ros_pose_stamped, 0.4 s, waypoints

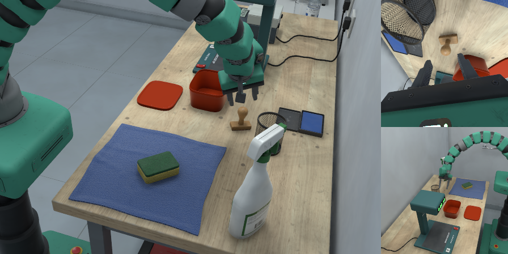R 319 -605 129, 45 -9 -89, -38 88 -27, 56. Camera -662 -714 747, 77 20 -60, 29 -95 6
pose: {position: {x: 0.3186, y: -0.6054, z: 0.1293}, orientation: {x: -0.222, y: 0.947, z: -0.095, w: 0.213}}
gripper: {position: 0.0564}

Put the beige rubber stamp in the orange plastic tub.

pose: {position: {x: 0.3557, y: -0.6089, z: 0.0617}, orientation: {x: -0.225, y: 0.946, z: -0.094, w: 0.214}}
